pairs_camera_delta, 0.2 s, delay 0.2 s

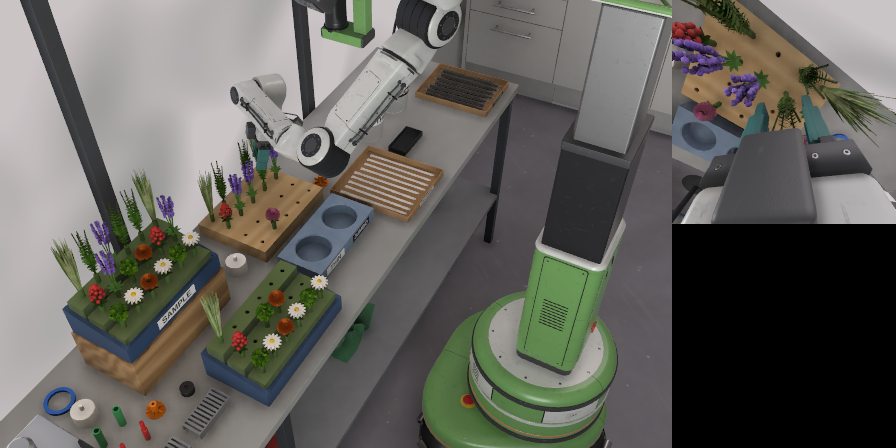R -211 -180 2036, -18 74 65, -25 -67 70, 49. Base. Camera 2192, -5 -71 -70

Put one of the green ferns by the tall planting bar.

position x=+1 y=+0 z=+0 grip=-6 | base forward=+0 left=+0 turn_left=+0.0
